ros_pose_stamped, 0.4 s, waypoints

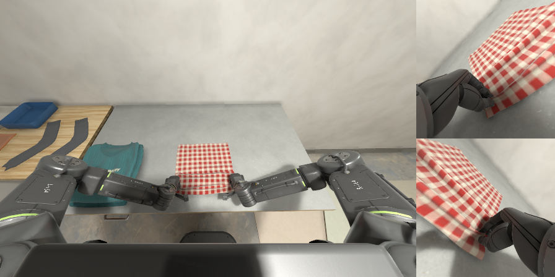R 383 -126 814, 2 -1 -100, 100 8 2, 3, tips 13 33 103, 18 49 106, 2 48 106, -12 50 104, -26 53 94. L 367 153 823, 0 -1 -100, -100 -3 0, 0, tips 13 -29 105, 18 -41 105, 5 -40 105, -10 -38 102, -23 -40 92. Base. Head 0 52. Camera 129 0 1530, 61 0 -79, 0 -100 0
right_pose: {position: {x: 0.3835, y: -0.1263, z: 0.8142}, orientation: {x: 0.679, y: 0.734, z: 0.003, w: 0.009}}
right_gripper: {position: 0.0029}
right_thumb: {thumb_x: 0.0131, thumb_y: 0.0331, thumb_z: 0.1028}
right_index: {index_x: 0.0182, index_y: 0.0487, index_z: 0.1059}
right_middle: {middle_x: 0.0024, middle_y: 0.0485, middle_z: 0.1058}
right_ring: {ring_x: -0.0118, ring_y: 0.0505, ring_z: 0.1040}
right_little: {little_x: -0.0263, little_y: 0.0530, little_z: 0.0941}
left_pose: {position: {x: 0.3672, y: 0.1526, z: 0.8226}, orientation: {x: 0.718, y: -0.696, z: 0.002, w: 0.003}}
left_gripper: {position: 0.0000}
left_thumb: {thumb_x: 0.0131, thumb_y: -0.0294, thumb_z: 0.1053}
left_index: {index_x: 0.0180, index_y: -0.0411, index_z: 0.1052}
left_middle: {middle_x: 0.0050, middle_y: -0.0402, middle_z: 0.1048}
left_ring: {ring_x: -0.0101, ring_y: -0.0381, ring_z: 0.1023}
left_little: {little_x: -0.0228, little_y: -0.0401, little_z: 0.0918}
base: {forward: 0.0000, left: 0.0000, turn_left: 0.000}
head: {pan: 0.000, tilt: 0.906}

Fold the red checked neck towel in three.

right_pose: {position: {x: 0.3830, y: -0.1262, z: 0.8137}, orientation: {x: 0.679, y: 0.734, z: 0.004, w: 0.009}}
right_gripper: {position: 0.0560}
right_thumb: {thumb_x: 0.0126, thumb_y: 0.0057, thumb_z: 0.1046}
right_index: {index_x: 0.0180, index_y: 0.0712, index_z: 0.1058}
right_middle: {middle_x: 0.0046, middle_y: 0.0776, middle_z: 0.1036}
right_ring: {ring_x: -0.0103, ring_y: 0.0710, ring_z: 0.1017}
right_little: {little_x: -0.0234, little_y: 0.0719, little_z: 0.0918}
left_pose: {position: {x: 0.3673, y: 0.1527, z: 0.8226}, orientation: {x: 0.718, y: -0.696, z: 0.002, w: 0.003}}
left_thumb: {thumb_x: 0.0175, thumb_y: -0.0658, thumb_z: 0.0854}
left_index: {index_x: 0.0149, index_y: -0.0222, index_z: 0.0952}
left_middle: {middle_x: 0.0044, middle_y: -0.0320, middle_z: 0.1000}
left_ring: {ring_x: -0.0100, ring_y: -0.0379, ring_z: 0.1022}
base: {forward: 0.0000, left: -0.0001, turn_left: 0.000}
